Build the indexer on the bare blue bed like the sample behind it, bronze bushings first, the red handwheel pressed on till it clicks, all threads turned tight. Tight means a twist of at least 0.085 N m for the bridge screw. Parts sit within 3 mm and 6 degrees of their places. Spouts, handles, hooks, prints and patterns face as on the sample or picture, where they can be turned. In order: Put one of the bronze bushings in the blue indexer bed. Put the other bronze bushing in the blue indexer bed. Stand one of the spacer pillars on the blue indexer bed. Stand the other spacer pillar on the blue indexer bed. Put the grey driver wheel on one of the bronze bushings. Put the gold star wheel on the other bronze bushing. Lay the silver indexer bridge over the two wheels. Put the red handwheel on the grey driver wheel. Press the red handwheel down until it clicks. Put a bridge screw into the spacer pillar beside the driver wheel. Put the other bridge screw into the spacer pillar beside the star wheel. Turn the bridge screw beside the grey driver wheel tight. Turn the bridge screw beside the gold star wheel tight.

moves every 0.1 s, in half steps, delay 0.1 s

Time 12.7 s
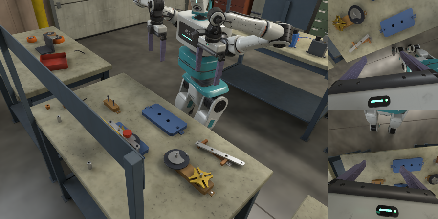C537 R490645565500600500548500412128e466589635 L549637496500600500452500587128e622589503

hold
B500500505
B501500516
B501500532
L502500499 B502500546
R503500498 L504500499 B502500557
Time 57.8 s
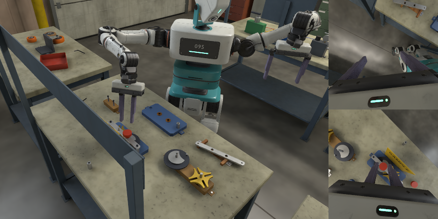C537 R459672454494594468402500520035e430612543 L634637495500600500402500521128e676589555

R424474432494510502500
R426480431492510503500e527496470
R426492428492510503500e536500461
R426506428492512503500
R431530434491514504500
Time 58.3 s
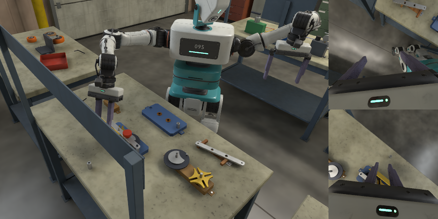C537 R438667435490593464405501530035e437612535 L634637495500600500402500521128e676589555

R438554441491516504500
R452576453492516506500
R468588467492514506500
R482590479491510504500
R492584489492508503500
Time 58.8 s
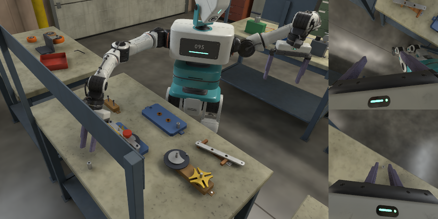C537 R425685422481590460409500542035e448623524 L634637495500600500402500521128e676589555

R496564495497506502500
R500540497498504501500
R502518499
hold
hold
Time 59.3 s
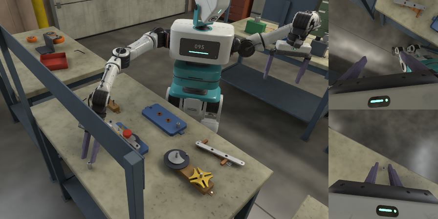C537 R424698421478588458411500546035e448631524 L634637495500600500402500521128e676589555

hold
R497512502
R494522505e497506502
R495526504e500506497
R498524501
R500524500
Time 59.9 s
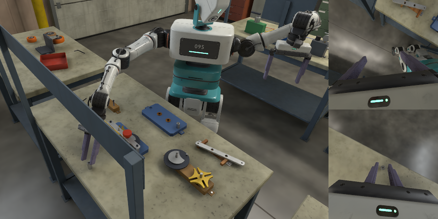C537 R423701422478588458411500546035e448632524 L634637495500600500402500521128e676589555

R499524498
R500524500
R503520500
R500510500
hold
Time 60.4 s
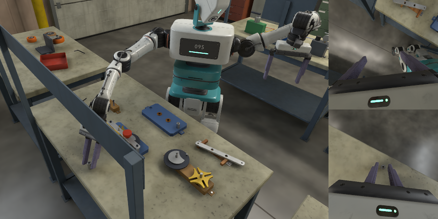C537 R423708422479588458411500546035e449635523 L634637495500600500402500521128e676589555

hold
R500500500500500500464
hold
hold
hold
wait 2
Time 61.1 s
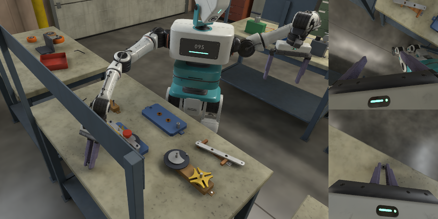C537 R423708422478588458411500546017e449636523 L634637495500600500402500521128e676589555

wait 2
R500484500
R500466500
R500450500
R500444500
R500442500
